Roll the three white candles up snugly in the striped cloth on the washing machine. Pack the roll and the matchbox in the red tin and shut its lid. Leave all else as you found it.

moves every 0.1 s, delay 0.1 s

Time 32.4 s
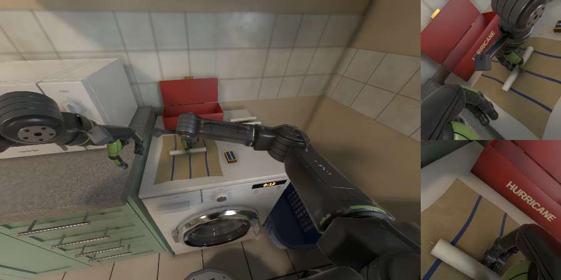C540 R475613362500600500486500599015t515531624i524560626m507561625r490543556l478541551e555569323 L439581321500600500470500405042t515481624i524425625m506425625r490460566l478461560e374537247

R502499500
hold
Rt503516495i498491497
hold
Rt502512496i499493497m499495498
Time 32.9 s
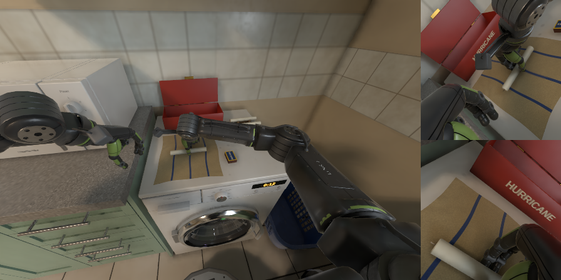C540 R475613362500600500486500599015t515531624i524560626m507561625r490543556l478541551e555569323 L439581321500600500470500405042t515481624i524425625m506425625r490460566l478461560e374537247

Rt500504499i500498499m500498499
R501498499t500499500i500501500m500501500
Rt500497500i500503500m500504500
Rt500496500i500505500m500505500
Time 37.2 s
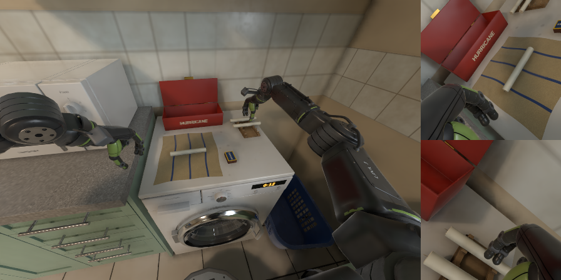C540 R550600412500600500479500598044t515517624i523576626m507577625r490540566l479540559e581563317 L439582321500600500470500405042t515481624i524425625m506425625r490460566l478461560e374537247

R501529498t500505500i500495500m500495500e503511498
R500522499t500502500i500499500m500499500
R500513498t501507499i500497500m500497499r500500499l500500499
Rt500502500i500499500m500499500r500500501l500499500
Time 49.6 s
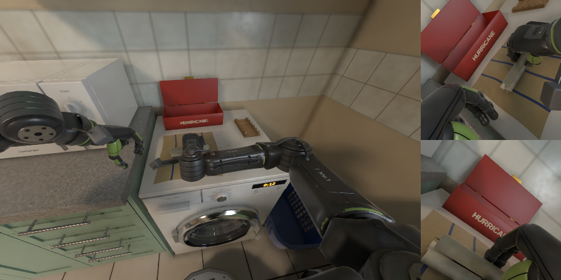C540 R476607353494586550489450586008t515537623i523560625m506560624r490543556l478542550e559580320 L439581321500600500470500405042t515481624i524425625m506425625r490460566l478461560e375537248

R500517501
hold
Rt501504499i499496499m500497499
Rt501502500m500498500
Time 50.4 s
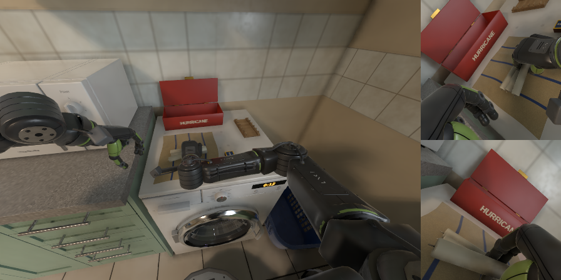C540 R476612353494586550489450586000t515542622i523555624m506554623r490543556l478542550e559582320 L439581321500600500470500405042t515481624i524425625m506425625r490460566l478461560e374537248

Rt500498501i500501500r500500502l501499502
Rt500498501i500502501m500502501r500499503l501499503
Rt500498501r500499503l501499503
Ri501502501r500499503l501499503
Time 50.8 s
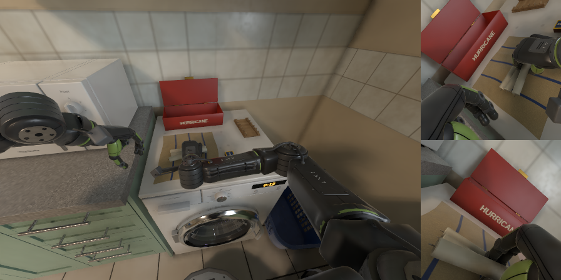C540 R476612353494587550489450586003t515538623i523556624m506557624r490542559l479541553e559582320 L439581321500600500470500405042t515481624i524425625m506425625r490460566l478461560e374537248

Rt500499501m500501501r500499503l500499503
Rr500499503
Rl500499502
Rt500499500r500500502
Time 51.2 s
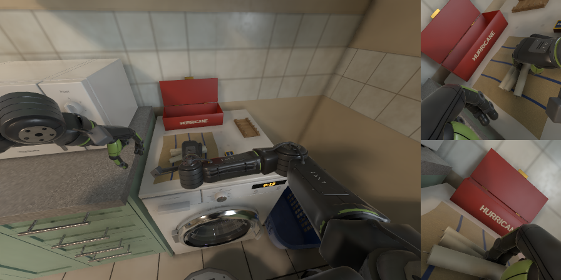C540 R476612353494586550489450586005t515538624i524557625m506558625r490541562l478540556e559582320 L439581321500600500470500405042t515481624i524425625m506425625r490460566l478461560e374537248

R501499500t500495500i500504501m500504500r500500502l501500502
Rt500491500i500508501m500508500r500500502
R501498501t500489500i500509500m500509500r500500502l500500502
Rt500489501i500507500r500500502
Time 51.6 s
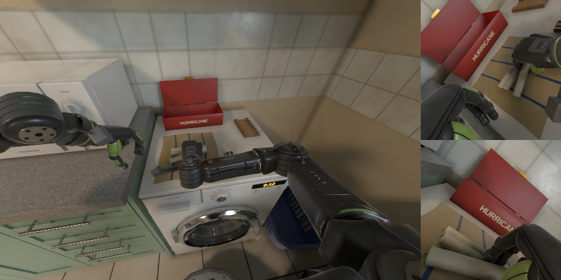C540 R476612354494586550489450586017t515533624i524564625m506565625r490541565l479540558e559581320 L439581321500600500470500405042t515481624i524425625m506425625r490460566l478461560e374537248

Rt500490501
R501500500t500491501
Rt500491501
Rt500491501
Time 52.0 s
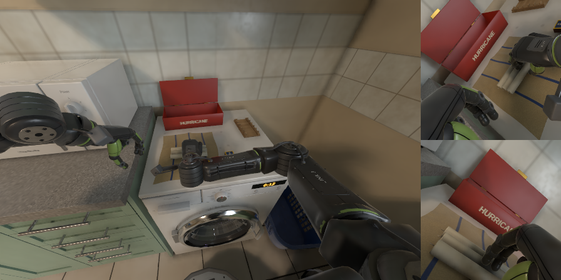C540 R476611354494586550489450586024t515529623i524567625m506568625r490541566l478539559e559581320 L439581321500600500470500405042t515481624i524425625m506425625r490460566l478461560e374537248

hold
Rt500491501
R501499498t500482501i500508500m500508500 L504504500500507500500
R501495497t500481501 L512513503500521500500
R502486496t499481501 L517521505500532500500
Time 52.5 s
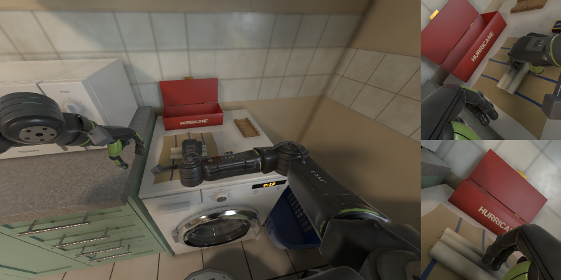C540 R476611354493586550489450586034t516522624i524572626m506572625r490541566l478539559e559581320 L440583322500600500462500407042t515481624i524425625m506425625r490460566l478461560e374539249

R505472495 L519524506501537500500
R509467494498492498500t500499500e517480503 L519524506501537500500
R514478490494475493500t500508500e543474498 L519524505501537500500
R520490487492463489500t500510500e562474490 L519523505501537500500
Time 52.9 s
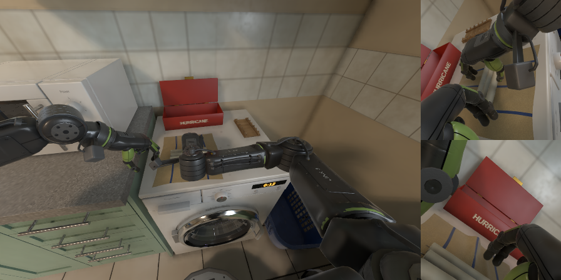C540 R479601352492588547479452586052t515509625i524575625m506575625r490541566l478539559e568573320 L448594324500600500420500440042t515481624i524425625m506425625r490460566l478461560e378548258

R524497483491459488500e565475483 L520524505501537501500
R524501481491459489500t500504500e559477478 L516519504501530501500
R522502482491460489500 L508509502500515500500
R521501482491461489500
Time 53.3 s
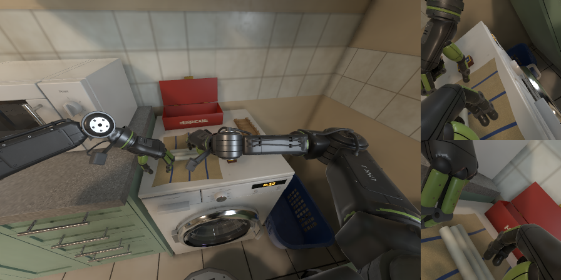C540 R488601344487595527427472562043t515517625i524575625m506576625r490541566l478539559e591563312 L455603326500600500401500484042t515481624i524425625m506425625r490460566l478461560e383555268

R519502483491463490500
R518500484491465491500 L499499498501500500500
R519501484491464490500 L499499499
R520503483491462490500
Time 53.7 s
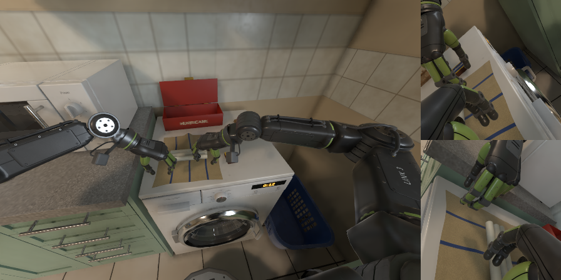C540 R497603337493599509402491518042t515518625i524575625m506576625r490541566l478539559e597558309 L455604326500600500401500485042t515481624i524425625m506425625r490460566l478461560e383555268

R513502487493471493500
R505500493496487497500
hold
hold
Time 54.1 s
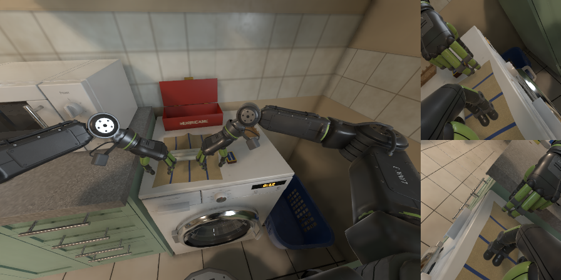C540 R502603332499600500401499486042t515518625i524575625m506576625r490541566l478539559e595559310 L455604326500600500401500484042t515481624i524425625m506425625r490460566l478461560e383555268

hold
hold
hold
R500500499
hold
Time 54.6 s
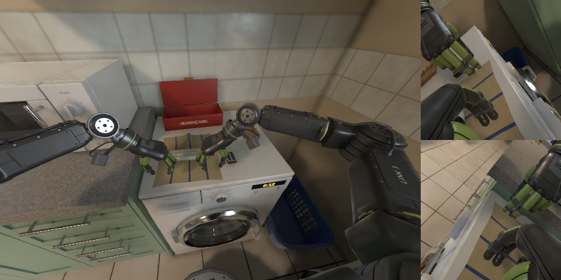C540 R502604332500600500401500486042t515518625i524575625m506576625r490541566l478539559e595559310 L455604326500600500401500484042t515481624i524425625m506425625r490460566l478461560e383555268

hold
R500508494 L500508494
R500517490 L500516490500501500500
R500520491501500499500 L500520491
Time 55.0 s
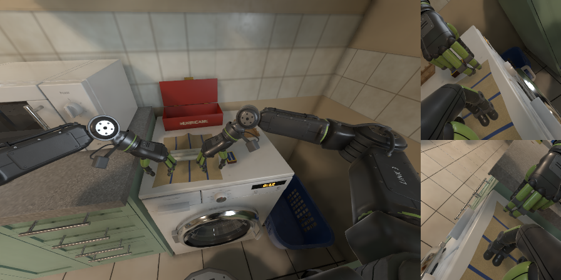C540 R502608330500600499401500486042t515518625i524575625m506576625r490541566l478539559e595561310 L455607324500600500401500485042t515481624i524425625m506425625r490460566l478461560e382557267

R499518494 L500519494
R499516496 L500517496
R500514499 L500514498
R500508499 L500508499
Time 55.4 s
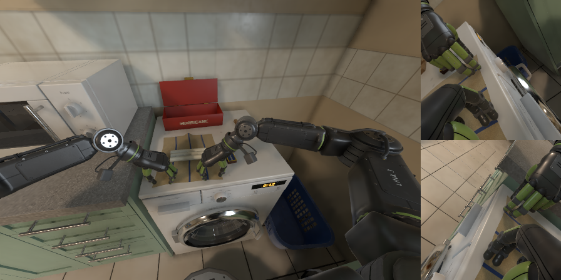C540 R501615329500600500401500486043t515518625i524575625m506575625r490541566l478539559e595564309 L455615323500600500401500485042t515482624i524425625m506425625r490460566l478461560e382560266

hold
hold
hold
R500504500t500505500i500495500m500496500 L501503500t500495500i500505500m500505500
R499503500 L502503500
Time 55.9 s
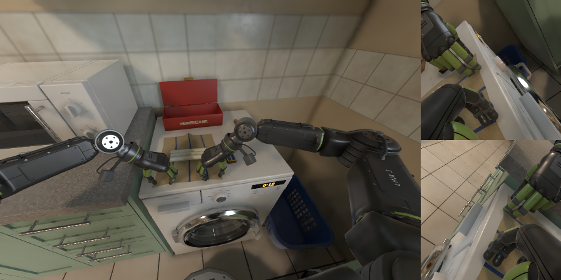C540 R501615329501600501401501486042t515518624i524575625m506575625r490541566l478539559e595564310 L455615323500600500401500485042t515482624i524425625m506425625r490460566l478461560e382560267

R498503500i500495500m500496500 L502502500i500505500
R498503499t501505500i500495500m500495500 L502503500t500495500i500505500m500505500
R498503499t500506500i500495500 L503503499i500505500m500505500
R498503499i500495500m500496500 L503503499t500495500i500505500m500505500
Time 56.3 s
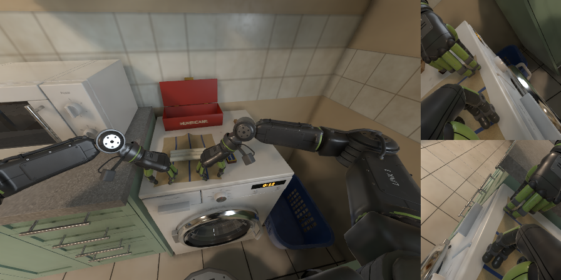C540 R500615329501600501401501486035t515520625i524569626m506570625r490541566l478539559e594564311 L456615324500600500401500485034t515480624i524432625m506431625r490460566l478461560e382560268

R498503499t500506500i500494500m500495500 L503503499t501494500i500505500m500505500
R498503499t501507500i500495500 L503503500t501493500i500505500m500505500
R498503499t501508499i500494500m500495500 L503503500t501493500i500505500m500505500e502498503
R497503499t501508499i500494500m500495500e499500501 L503503500t501492500i500505500m500505500
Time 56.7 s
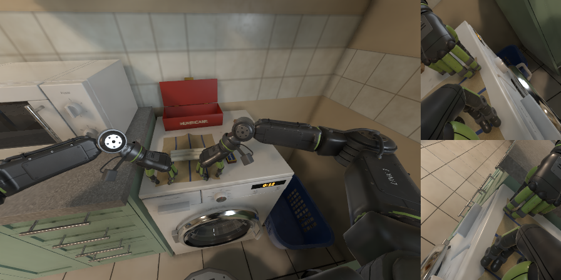C540 R499614329501600501401501486026t514523625i524562626m506565625r490541566l478539559e594564311 L457615324499600500401499485026t514478625i524438625m506437625r490460566l478461560e383559268

R497503498t500508499i500494500m500495500e499498501 L503503499t501492499i500505500m500505500
R497503499i500494500m500495500 L503503499t501491499i500505500m500505500
Rt500504500i500494500m500495500 L503503499t500492499i500505500m500505500
R499503499t500504500i500494500m500495500 L504503499i500506500m500505500
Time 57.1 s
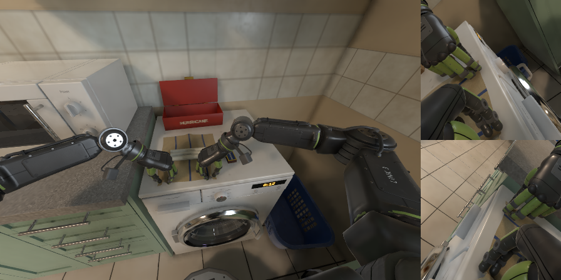C540 R498614329500600501401500486012t515530624i524554626m506559625r490541566l478539559e593562312 L458614324499600500401500485014t515472625i524444626m506443625r490460566l478461560e384558269

R499503498t500505500i500494499m500495500 L504503499t500494500i500506500m500505500
R499503498t500505500i500495499m500495500 L504503499t500494500i500506499m500505500
R499503498t500505500m500495500 L503503499t501493500i500505499m500505500
R498503499t501506500m500495500 L503503499t501491499m500505500
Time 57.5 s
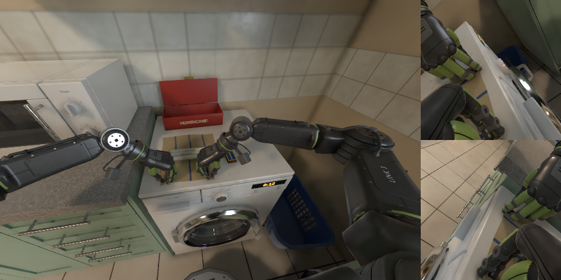C540 R497614329500600501401500486003t514533625i524548625m506553625r490541566l478539559e592562312 L459614324500600500401500485004t514469625i524451625m506449626r490460566l478461560e384558270

R497503499t501508500m500495500 L503503499t501491499
Rt501509499 L503503499t501491499
Rt501510499 Lt501491499
R499504498t501510499 Lt501490499
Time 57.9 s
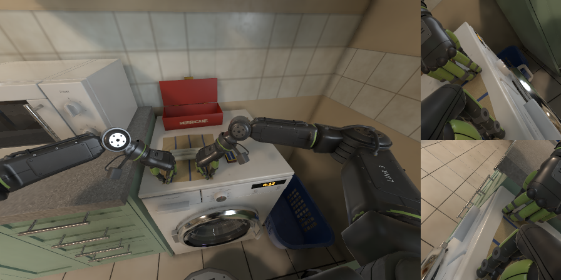C540 R496613329501600501401501486000t514535626i524548625m506549626r490541566l478539559e591562313 L460614324500600501401500485000t514466626i524454624m506452626r490460566l478461560e384558270

Rt501511497i499497499m500496498 Lt501491497i499501499m500503498r500500499
Rt502515495i498495498m500493497r500500497l501500498 L501504499t502486496i499503499m500505497r500500498l501500498
R500504499t502519493i497493497m499492495 Lt502482494i498505498m499507496r500500497
R500497500m499492496r500500497l501500497 L501497500r500500497l501500497
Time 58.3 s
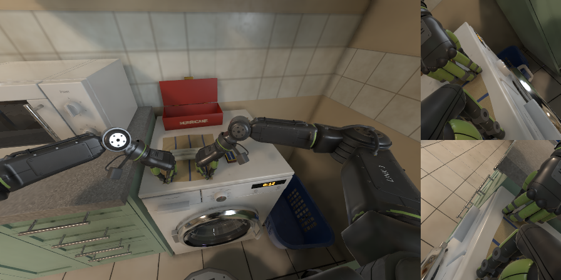C540 R496613329501600501401501486000t514536626i524547625m507549626r490541565l479539558e591562313 L460614324500600501401500485000t514465626i524454624m507452626r490460565l479461559e384558270

R500488501r500500497 L501488502r500500497
R499480505l501500498 L500480506r500500497l500500498
R499478508r500500497l500500498 L499478508500500500500r500500497l500500498
R499484506r500500497l500500498 L499484506r500500497l500500498
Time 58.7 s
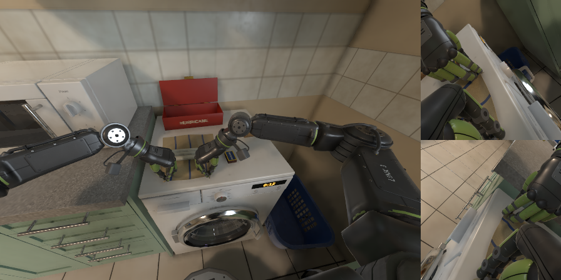C540 R496608330501600500401501486000t514537626i524547625m507549627r490540561l479539555e591560313 L460608326500600500401500485000t514464626i524454624m506452626r490460562l479460556e385556270

Rl500500498 Lr500500497l500499498
Rr500501497l500501498 Ll500499498
Rl500501498 Lr500499498l500499498
R500499499 Ll500499498
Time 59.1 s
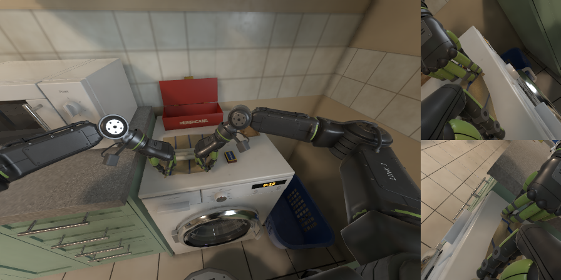C540 R496606332500600500401501486000t514537626i524547625m507549627r490541558l479540552e590559313 L460606327500600500401500485000t514464626i524454624m506452626r491460558l479459553e386555271

R500498501500501500500r500501499l500501499 L499498501r499499498
R499491511500504500500l500501499 L498491511500497500500r499499499l500499499
R497483522500507500500r499501499 L497483522500493500500
R496480527500509500500r499501499 L497480528500492500500r500498499e511488510
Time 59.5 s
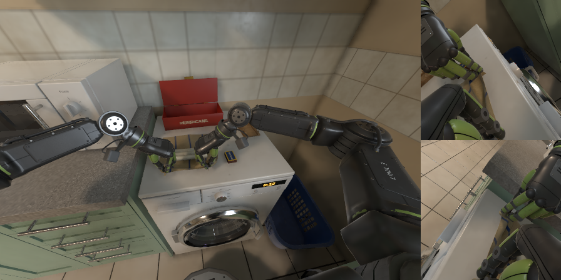C540 R495602337500600500400500492000t514537626i524547625m507549627r490542557l478541551e589558314 L459602332500600500402500480000t514464626i524454624m506452626r490459557l478458551e388554273

R496481528500509500500 L497481529500492500500
R496484529500509500500e489490505 L496484529500492500500
R496488530500509500500e487491506 L496488530501492500500
R496495532501509500500 L496495532501492500500
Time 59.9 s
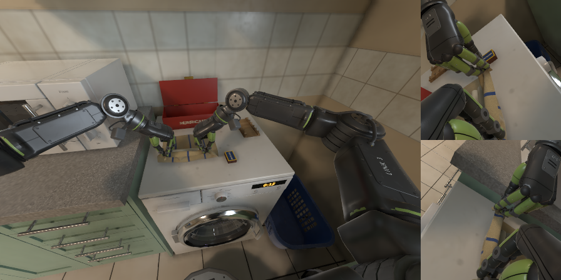C540 R494596350501600499400501505000t514537626i524547625m507549627r490543556l478541551e584555316 L458596345500600499405500469000t514464626i524454624m506452626r490457556l478458551e394550278

R495502532501509500500 L496502533501492500500
R495510530500509500500 L496510531500492500500
R496515528500509500500 L496514528501492500500
R497518523501509500500 L496517523501492501500
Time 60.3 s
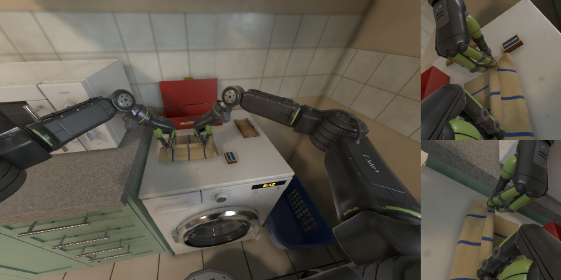C540 R492600363501600499402501519000t514537626i524547625m507549627r490543556l478541551e577557318 L456600359500600499409500458000t514464626i524454624m506452626r490457556l478458551e401553284

R497518518501508500500 L497518518501493501500
R498517514501506500500 L498517514501494500500
R499514511501505500500 L499514511501495500500
R499508506 L499507506
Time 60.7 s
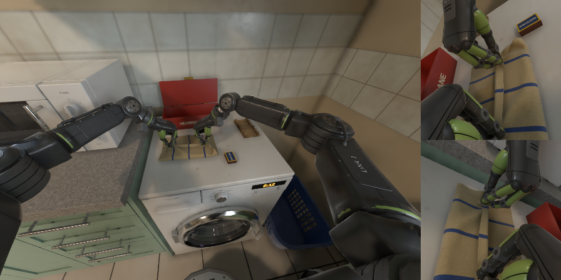C540 R491608370501600500404501528000t514537626i524547625m507549627r490543556l478541551e574560319 L455608366500600500414500449000t514464626i524454624m506452626r490457556l478458551e406557286

L499502501500499500500
hold
hold
hold
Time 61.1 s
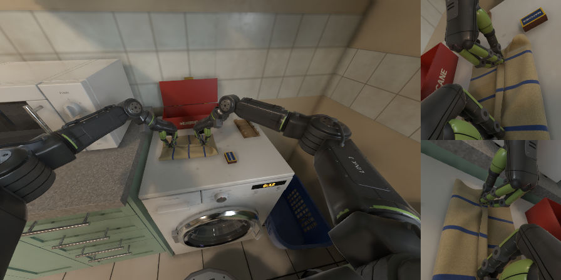C540 R491609371501600500404500529000t514537626i524547625m507549627r490543556l478541551e574561320 L455609367500600499414500449000t514464626i524454624m506452626r490457556l478458551e407558287

L500499499
hold
R500498499
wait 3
Rt502517495i498494498
Rt501509497i500501500m499499498r500500502l500499501 Lt502490496i500497500m500499498r500501502l501501501
Rt501494499i501513502m500514500r500499504l501499503 Lt501505498i502485502m501484500r500501504l501501502
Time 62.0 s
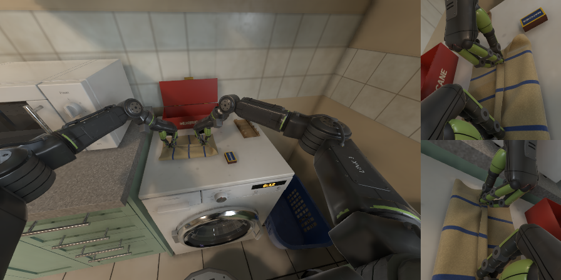C540 R491609371500600500404500529000t514537626i524547625m507550627r490543556l478541551e574561320 L455609367500600499414500449000t514464626i524454624m506452626r490457556l478458551e407558287

Rt501484499i501523501m500520500r500498508l501498507 Lt501515499i501476501m501477500r500503507l501502507
Rt501482499i501524501m499516499 Lt501518500i500478500m500482500r500502508
Ri499516499m499513499r500499505 Lm500488499r500501505
Rt500495500i499508499l500500502 Lt500505500i499493500m500495500r500500502l500500502
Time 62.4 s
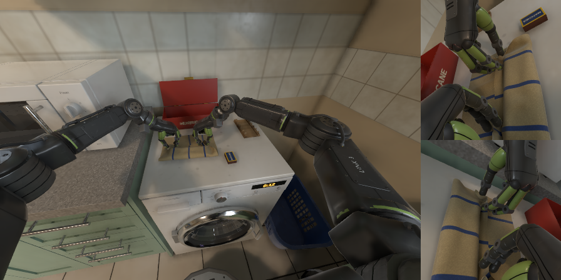C540 R491609371501600500404500529031t515523624i525569626m507568626r490540564l479539558e574561320 L455609367500600499414500449032t515477624i524431626m506431625r490460564l479460558e407558287

Rm500504500r500500502l500500502 Lm500497500r500500501
Li500499500l500501501
hold
R500496499e499495501 L500496499
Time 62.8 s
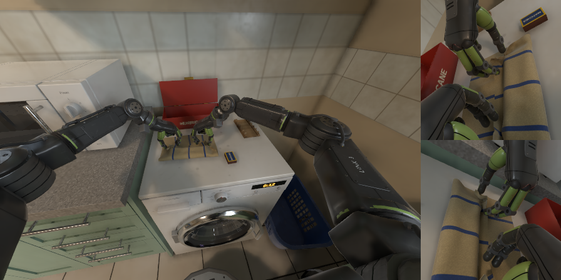C540 R491609371500600500404500529039t515520625i524573626m506573625r490540566l478539560e574561320 L455609367500600499414500449039t515480624i524427626m506427625r490460566l479461559e407558287

R500483501 L499483501e504492501
R501470505500503500500 L497471504500497500500e506482502
R503474513500518500500 L493473512500482500500
R505489521499534500500 L490488518500466500500
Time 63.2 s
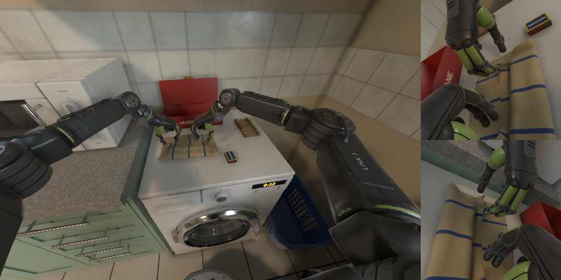C540 R492600373500600500406500534038t515520625i524574626m506573625r490540566l478539560e574554320 L454600369500600500417500444039t515480624i524427626m506427625r490460566l479461559e407551287

R506497528500542500500 L487497524500459500500
R507501531500544500500 L486501527501457499500
R507503532500544499500 L486502528501456500500e523484509
R507503530500541499500 L487502527501459500500e531487512
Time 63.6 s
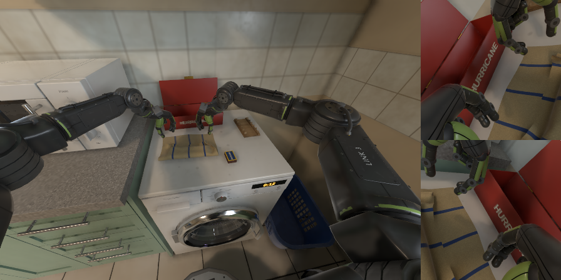C540 R495599386500600499443501582038t515520625i524574626m506573625r490540566l478539560e569548320 L448600380500600499464499407039t515480624i524427626m506427625r490460566l479461559e412544288

R504500519501526499500 L492499517501475500500
L497499505501491500500
hold
R500499498501500500500
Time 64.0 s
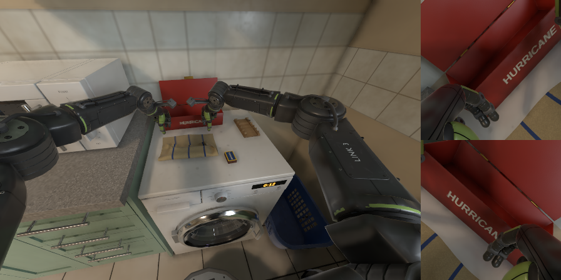C540 R496600393500600499471501596038t515520625i524574626m506573625r490540566l478539560e564547321 L446600386501600500495500400039t515480624i524427626m506427625r490460566l479461559e417543290

hold
hold
hold
hold
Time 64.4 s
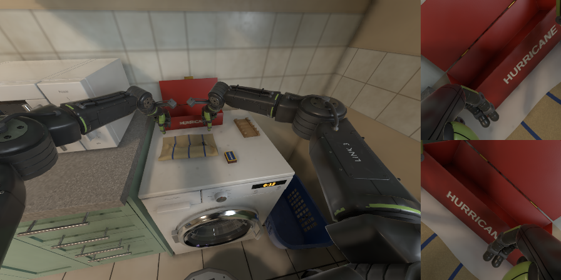C540 R496600393500600500471500596038t515520625i524574626m506573625r490540566l478539560e564547321 L446600386500600500494500400039t515480624i524427626m506427625r490460566l479461559e417543290

R499499498 L500499497
hold
R500499498
R500499498
hold
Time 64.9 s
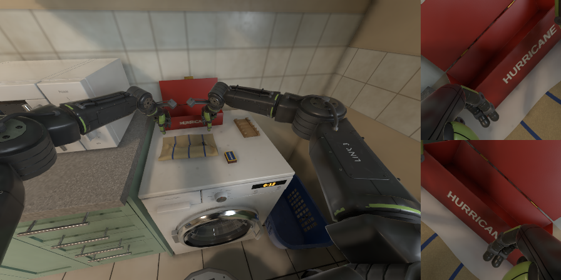C540 R496600392500600500471500596038t515520625i524574626m506573625r490540566l478539560e564547321 L446600386500600500494500400039t515480624i524427626m506427625r490460566l479461559e417543290

hold
R501510501 L500511501
R501520503 L499521503
R501525503500501500500 L499525503
R501522502e495509502 L499522502
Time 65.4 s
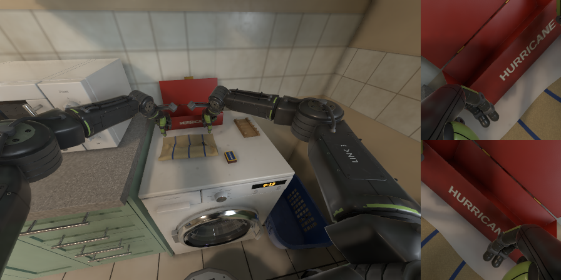C540 R497606394500600500471500596038t515520625i524574626m506573625r490540566l478539560e564551322 L445606387500600500494500400039t515480624i524427626m506427625r490460566l479461559e418548291

R500519500 L500520500
R500515499 L500516498
R500509498 L500509498
hold
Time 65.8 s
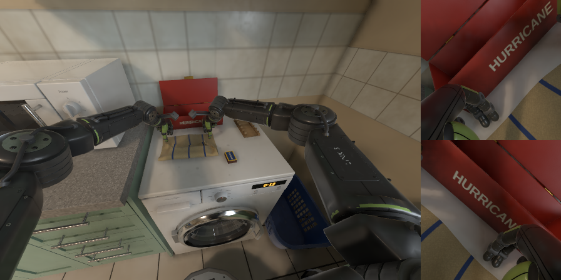C540 R497613394500600500471500596038t515520625i524573626m506573625r490540566l478539560e563554322 L446614388500600500494500400039t515480624i524427626m506427625r490460566l479461559e419551292

hold
hold
R500503498t500506500i500494500m500495500 L499503498t500495500i500506500m500505500
R501502496 L499503496
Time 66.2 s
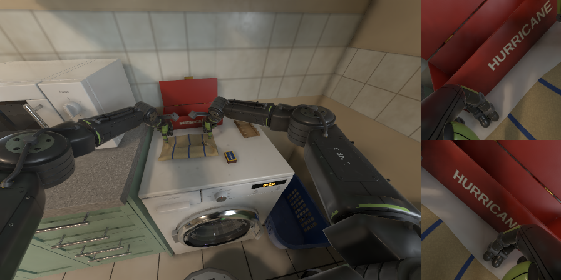C540 R497613395500600501471499596038t515520625i524574626m506573625r490540566l478539560e563554322 L445614388500600500494500400038t515480624i524427626m506427625r490460566l479461559e419552292

R501502495i500493500m500495500 L499503495i500506500m500505500
R501502496t500505500i500493500m500495500 L499503496t500496500i500507500m500505500
R501502496t500505500i500493500m500495500 L499503496t500496500i500507500m500505500
R502502496t500505500i500492499m500495500 L499503496i500507499m500505500
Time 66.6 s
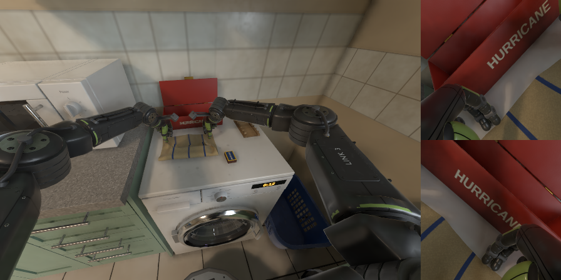C540 R497613394500600501471499596025t515527625i524567626m506566625r490540566l478539560e564553322 L445614387500600500494500400026t515475624i524435626m506434625r490460566l479461559e417551292

R502503495t500505500i500492499m500495500 L499503495499500501500t500496500i500507499m500505500
R502502495t500505500i500492499m500495500 L499503495t500496500i500506500m500505500
R502502496t500504500i500495500m500495500 L500503495500500500500t500497500i500505500m500505500
R501502496t500504500i500495500m500495500 L500503495t500497500i500505500m500505500
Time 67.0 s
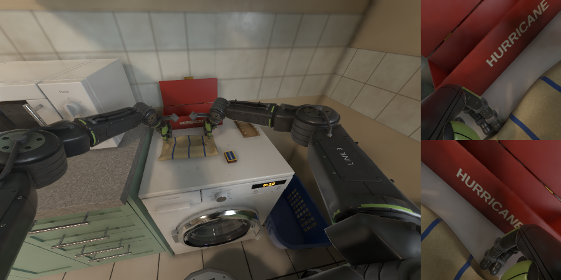C540 R497613392500600500471500596010t515533624i524558625m506560625r490540566l478539560e565553322 L445614385500600500494500400014t515470624i524443626m506440625r490460566l479461559e416550291

R501502496t500504500i500495500m500495500 L500503494t500496500i499506499m500505500
R502502496t500504500i500494500m500495500 L499503494i499506500m500505500e499497500
R502502495t500505500i499494500m500495500 L499503494t500496500i499506499m500505500
R502502495t500505500i499494499m500494500 L499503495t500497501i500506499m500505500
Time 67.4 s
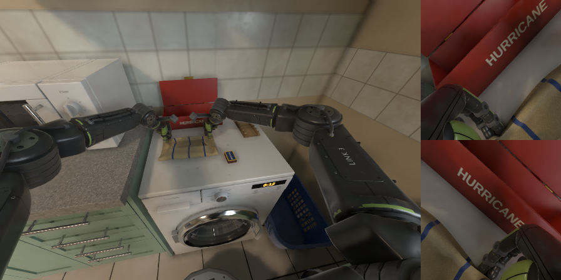C540 R498613391500600501471499596001t515538624i525553626m506554626r490540566l478539560e567553322 L445614384500600500494500400004t515466624i524448626m506446625r490460566l479461559e415548290

Rt500505500i499494498m500494500 Lt500496501m500505500
Rt500506500 L500503497t500496500m500505500
Rt500505498m500497498 Lt500494500
Rt500511496i498494498m499495497r500500498l501500498 Lt500495499i499502499m500502499
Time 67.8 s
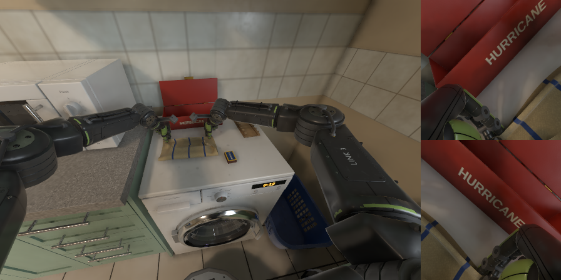C540 R498613390500600501471499596000t515539626i525550626m507550627r490540566l478539560e567553322 L445614383500600500494500400000t515463625i525451625m507450626r490460566l479461559e415548290

Rt501515494i497492497m499493496r500500497l501500497 Lt500493498i498505499m499504498
Ri497492497 Lt500488496i497507498m499507497r500499498l500499498
Rr500500497l501500497 Lt501485495i497508497m499509496r500500497l501500497
Rr500500497 Lr500500497l501500497
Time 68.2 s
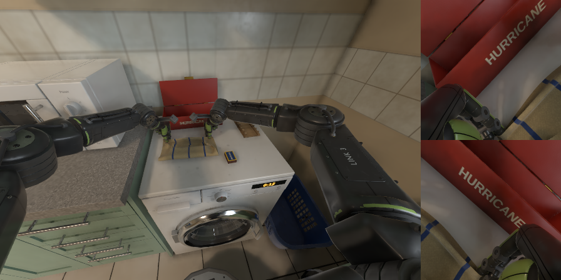C540 R498613390500600501471500596000t515540625i524549625m507550626r490540563l479539557e567553322 L445614383500600500494500400000t515462625i524451625m506451626r490460565l479461558e415548290

R501501498l501500498 L499503497r500500497l501499497
R501496498r500500497l500500498 L499498497r500500497l501500498
R501489497l500500498 L500491496r500500497l500500498
R501483496r500501497l500500498 L500485495r500500497l500500498
